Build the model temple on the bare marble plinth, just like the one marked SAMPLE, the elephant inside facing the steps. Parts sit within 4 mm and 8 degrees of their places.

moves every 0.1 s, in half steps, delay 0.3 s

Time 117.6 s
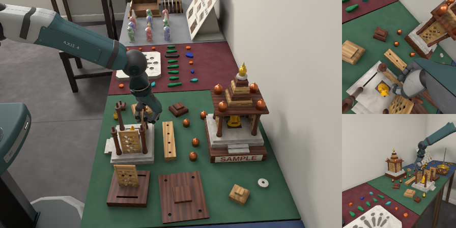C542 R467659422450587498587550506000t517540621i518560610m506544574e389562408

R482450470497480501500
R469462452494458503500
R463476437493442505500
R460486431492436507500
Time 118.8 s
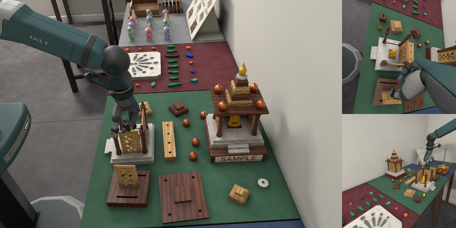C542 R456645390472581449546558567010t515527624i518560610m506544574e377555400

R509534453500458504500
R506534472501480503500
R504522488
R501508498
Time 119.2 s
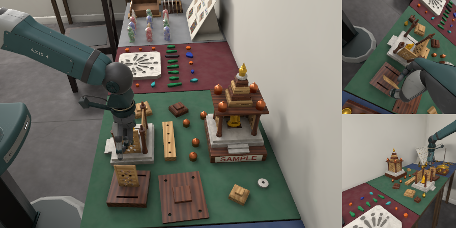C542 R459650375494580440509560579010t515527624i518560610m506544574e381558396

R499502502
hold
R500502500
R500514500
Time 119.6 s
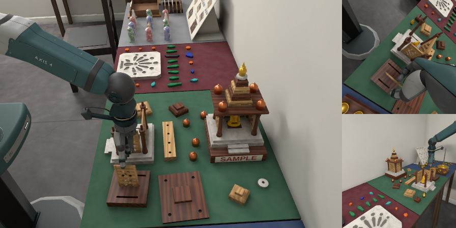C542 R460654373496580440504560580010t515527624i518560610m506544574e384559394

R499528502
R499536502
R500534500
R500522496
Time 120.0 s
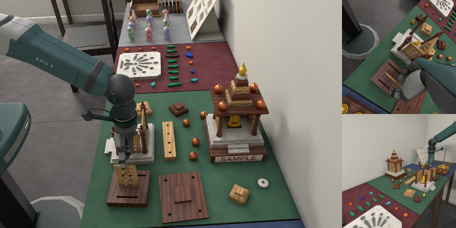C542 R460656373496580440505560580010t515527624i518560610m506544574e384560394

R499510493
R498502495
hold
hold
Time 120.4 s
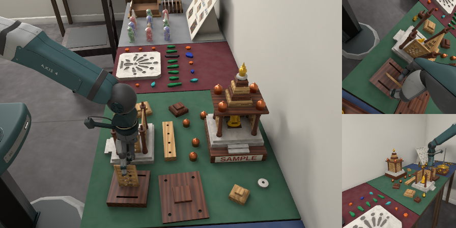C542 R460662372496580440505560580010t515527624i518560610m506544574e386561394

R500498500500502500500t499504500
Rt499508499
R500500500500500500500t500511497
Rt501511497
R500500500t502511497
